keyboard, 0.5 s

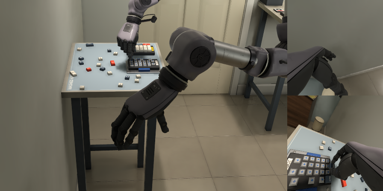R -36 640 1417, -2 100 1, -38 0 -93, 4, tips 15 32 124, 21 58 125, 5 45 63, -12 43 56, -28 40 51. L 12 486 651, 0 100 0, 94 0 35, 96, tips 15 12 123, 26 -105 124, 5 -106 125, -16 -106 122, -40 -102 103. Base. Camera 700, 2 51 86, 100 -4 0

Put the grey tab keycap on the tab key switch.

R> d5 f6 s5 q6 x4
